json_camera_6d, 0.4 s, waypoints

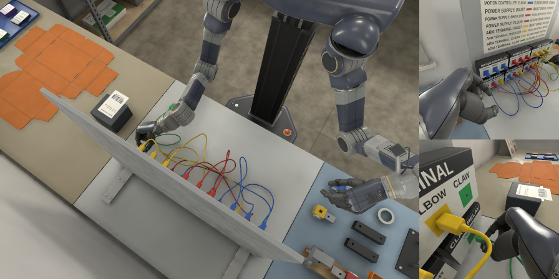R -257 32 1053, -28 80 54, -87 -45 20, 2, tips 16 34 124, 16 59 125, 7 45 63, -10 43 57, -22 42 51. L 342 139 782, -48 -2 88, 73 -56 39, 11, tips 15 -28 124, 15 -65 125, 7 -43 74, -10 -40 66, -21 -39 59. Base. Camera 1056, -3 -38 -92
{"right": {"position": [-0.257, 0.032, 1.053], "rotation": [-0.397, 0.411, -0.821, -0.873, -0.446, 0.199], "gripper": 0.002, "thumb": [0.016, 0.034, 0.124], "index": [0.016, 0.059, 0.125], "middle": [0.007, 0.045, 0.063], "ring": [-0.010, 0.043, 0.057], "little": [-0.022, 0.042, 0.051]}, "left": {"position": [0.342, 0.139, 0.782], "rotation": [-0.485, -0.827, -0.286, 0.730, -0.562, 0.389], "gripper": 0.011, "thumb": [0.015, -0.028, 0.124], "index": [0.015, -0.065, 0.125], "middle": [0.007, -0.043, 0.074], "ring": [-0.010, -0.040, 0.066], "little": [-0.021, -0.039, 0.059]}, "base": [0.000, 0.000, 0.000]}

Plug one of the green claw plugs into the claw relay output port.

{"right": {"position": [-0.260, 0.037, 1.050], "rotation": [-0.397, 0.411, -0.821, -0.873, -0.446, 0.199], "gripper": 0.000, "thumb": [0.017, 0.049, 0.119], "index": [0.019, 0.042, 0.119], "middle": [0.007, 0.045, 0.063], "ring": [-0.010, 0.043, 0.056], "little": [-0.022, 0.042, 0.051]}, "left": {"position": [0.342, 0.139, 0.782], "rotation": [-0.486, -0.826, -0.285, 0.729, -0.563, 0.390], "gripper": 0.011, "thumb": [0.015, -0.028, 0.124], "index": [0.016, -0.065, 0.125], "middle": [0.007, -0.043, 0.074], "ring": [-0.010, -0.040, 0.066], "little": [-0.022, -0.040, 0.059]}, "base": [0.000, 0.000, 0.000]}
